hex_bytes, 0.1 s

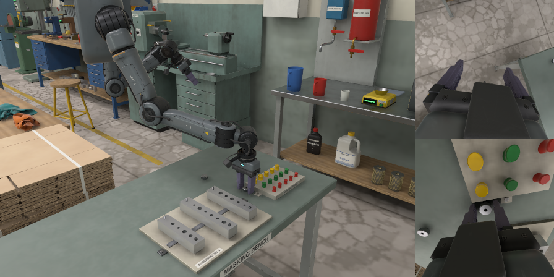R 132 690 1140, 0 100 0, 71 0 -71, 40. L -87 441 1844, 54 83 16, 28 0 -96, 94. Base. Camera 1526, -1 39 92, 100 2 0

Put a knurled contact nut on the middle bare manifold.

8067F7803800800800FFF800800800800800800000800800800
